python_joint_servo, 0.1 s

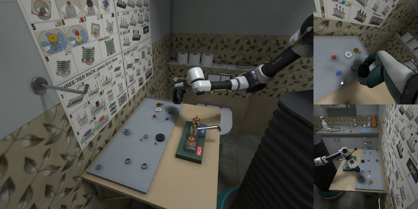R joints 1 34 98 -2 -85 86, 408 -512 125, 14 2 -99, 18 -98 1, 41, tips 15 18 124, 23 73 125, 7 73 126, -10 43 56, -22 42 51. Torso joints 412. Base. Camera 659 284 638, -13 -83 -55, -98 18 -3
arm.servo_j([0.011, 0.599, 1.702, -0.036, -1.480, 1.500])
arm.gripper.move(0.041)
arm.move_thumb(0.015, 0.018, 0.124)
arm.move_index(0.023, 0.073, 0.125)
arm.move_middle(0.007, 0.073, 0.126)
arm.move_ring(-0.010, 0.043, 0.056)
arm.move_little(-0.022, 0.042, 0.051)
torso.move(0.412)
base.move(0.000, 0.000, 0.000)

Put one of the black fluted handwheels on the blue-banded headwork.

arm.servo_j([-0.096, 0.555, 1.938, -0.061, -1.561, 1.439])
arm.gripper.move(0.025)
arm.move_thumb(0.016, 0.035, 0.121)
arm.move_index(0.022, 0.064, 0.123)
arm.move_middle(0.007, 0.066, 0.124)
arm.move_little(-0.021, 0.042, 0.051)
